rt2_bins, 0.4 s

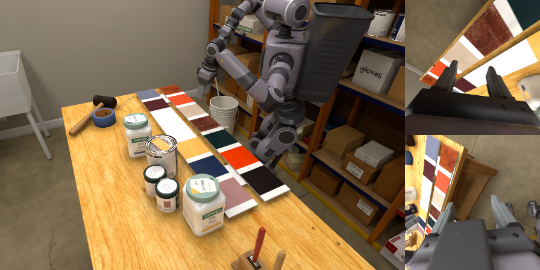R 402 53 1156, 37 41 -83, -7 -88 -46, 76. L 359 507 1102, 24 -11 -96, 17 98 -7, 60. Camera 88 1484 1588, 22 -79 -57, -96 -28 2

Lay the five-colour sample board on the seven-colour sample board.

0 165 161 103 201 107 101 81 105 182 114 146 111 113 160
